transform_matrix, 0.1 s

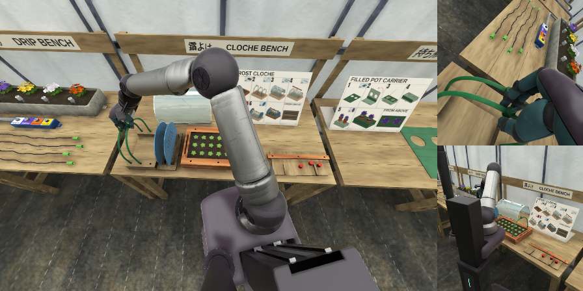R 517 441 221, 0 0 -100, 24 97 0, 9, tips 15 33 125, 24 57 125, 6 58 125, -10 40 61, -21 40 55. Base. Camera 9 141 787, 50 -11 -86, -21 -98 0
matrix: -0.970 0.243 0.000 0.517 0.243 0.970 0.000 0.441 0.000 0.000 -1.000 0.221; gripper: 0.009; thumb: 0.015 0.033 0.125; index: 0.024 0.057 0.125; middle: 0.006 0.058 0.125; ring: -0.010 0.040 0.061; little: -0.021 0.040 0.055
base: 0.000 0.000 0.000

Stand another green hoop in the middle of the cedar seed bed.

matrix: -0.970 0.243 -0.001 0.513 0.243 0.970 0.000 0.431 0.001 0.000 -1.000 0.280; gripper: 0.000; thumb: 0.015 0.038 0.124; index: 0.023 0.055 0.125; middle: 0.007 0.056 0.125; ring: -0.010 0.041 0.061
